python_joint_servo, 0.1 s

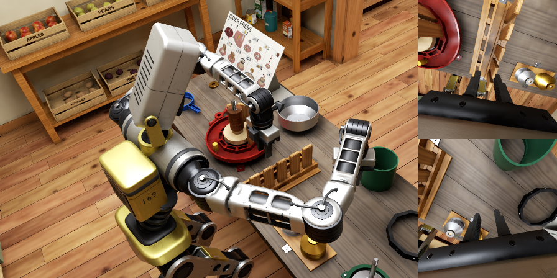R joints 99 69 -95 95 -86 94 -14, 441 -380 152, 0 1 -100, 65 -76 0, 30. L joints 111 -8 -96 86 -69 83 86, 330 -129 187, 0 0 -100, -11 -99 0, 30. Torso joints 349. Base. Camera -253 -817 1139, 36 63 -69, 78 -61 -16
right.servo_j([1.730, 1.198, -1.650, 1.666, -1.502, 1.632, -0.240])
right.gripper.move(0.030)
left.servo_j([1.933, -0.148, -1.674, 1.504, -1.198, 1.445, 1.496])
left.gripper.move(0.030)
torso.move(0.349)
base.move(0.000, 0.000, 0.000)

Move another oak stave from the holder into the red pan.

left.servo_j([1.907, -0.225, -1.691, 1.459, -1.219, 1.422, 1.491])
